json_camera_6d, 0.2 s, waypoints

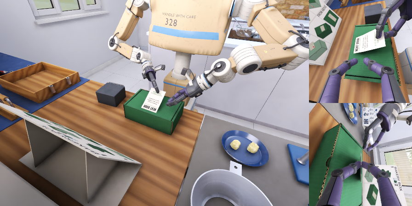R 14 -56 703, 32 82 -48, -20 -43 -88, 0, tips 0 -5 145, 0 7 146. L 67 -5 634, -72 45 52, 32 -45 83, 13, tips 0 15 147, 0 -14 147. Base. Camera 1319, 2 -79 -61
{"right": {"position": [0.014, -0.056, 0.703], "rotation": [0.927, -0.373, -0.024, -0.198, -0.434, -0.879], "gripper": 0.000, "thumb": [0.000, -0.005, 0.145], "index": [0.000, 0.007, 0.146]}, "left": {"position": [0.067, -0.005, 0.634], "rotation": [-0.611, -0.770, -0.183, 0.321, -0.453, 0.832], "gripper": 0.013, "thumb": [0.000, 0.015, 0.147], "index": [0.000, -0.014, 0.147]}, "base": [0.000, 0.000, 0.000]}

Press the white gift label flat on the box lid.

{"right": {"position": [0.017, -0.050, 0.717], "rotation": [0.916, -0.394, -0.076, -0.229, -0.359, -0.905], "gripper": 0.000, "thumb": [0.000, 0.005, 0.140], "index": [0.000, -0.010, 0.137]}, "left": {"position": [0.059, -0.005, 0.640], "rotation": [-0.570, -0.815, -0.105, 0.424, -0.401, 0.812], "gripper": 0.013, "thumb": [0.000, 0.015, 0.147], "index": [0.000, -0.014, 0.147]}, "base": [0.000, 0.000, 0.000]}
